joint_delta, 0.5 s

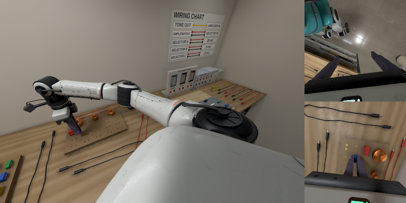R joints 80 23 -70 54 -107 98 -27, 611 -223 927, 0 0 -100, 82 -57 0, 12. L joints 144 77 -102 125 125 -116 55, 270 330 1143, 0 0 -100, 0 100 0, 128. Torso joints 369. Base. Head -64 35. Camera 108 -79 1355, 36 -74 -57, -90 -44 0

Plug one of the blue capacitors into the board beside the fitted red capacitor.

R505445492424492479483488 L500500500500501500501500 B500500500 E500500
